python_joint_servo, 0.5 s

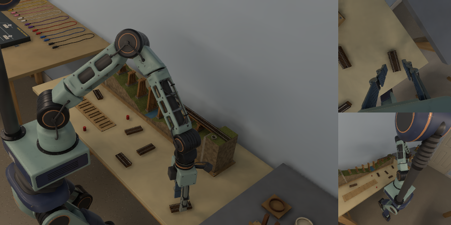R joints 24 45 -45 107 43 47 -69, 277 -411 48, 0 -1 -100, -40 -92 1, 53. Torso joints 337. Base. Camera -370 -1013 1112, 54 58 -61, 76 -65 6
arm.servo_j([0.427, 0.789, -0.791, 1.863, 0.757, 0.817, -1.206])
arm.gripper.move(0.053)
torso.move(0.337)
base.move(0.000, 0.000, 0.000)

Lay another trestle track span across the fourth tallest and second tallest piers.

arm.servo_j([0.451, 0.831, -0.754, 1.842, 0.783, 0.791, -1.212])
